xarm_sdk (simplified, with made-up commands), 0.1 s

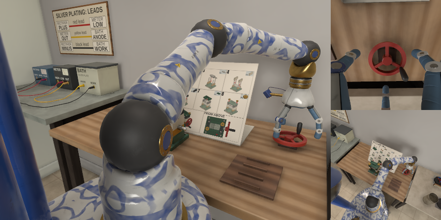R 616 -186 60, 0 0 -100, 85 -53 0, 127, tips 0 -71 147, 62 36 147, -62 36 147. Base. Camera -165 -216 383, 77 54 -33, 56 -83 -4
arm.set_servo_cartesian([616.5, -185.8, 59.9, -179.9, 0.0, 58.3])
arm.set_gripper_position(760)
arm.move_thumb(0.0, -71.4, 146.7)
arm.move_index(62.1, 35.9, 146.8)
arm.move_middle(-62.1, 35.5, 147.2)
base.move(0.0, 0.0, 0.0)

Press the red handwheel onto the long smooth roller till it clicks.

arm.set_servo_cartesian([616.3, -185.7, 60.0, -179.9, 0.0, 58.4])
arm.set_gripper_position(762)
arm.move_thumb(0.0, -71.5, 146.7)
arm.move_index(62.4, 36.0, 146.7)
arm.move_middle(-62.4, 35.6, 147.1)
base.move(0.0, -0.2, 0.0)
